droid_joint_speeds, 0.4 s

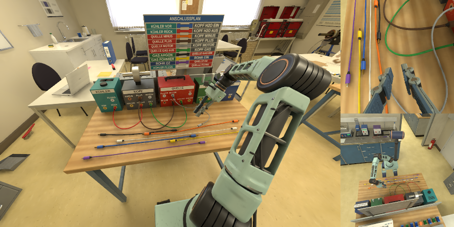R joints 51 41 34 80 8 81 -119, 513 -130 84, -5 55 -84, 100 10 0, 24. Torso joints 252. Base. Head -9 41. Camera 3 122 546, 74 -11 -66, -15 -99 0

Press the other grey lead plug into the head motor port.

[0.01, 0.02, 0.00, -0.01, 0.01, 0.00, -0.02, 0.83, 0.000, 0.000, 0.000, 0.000, 0.00, 0.00]
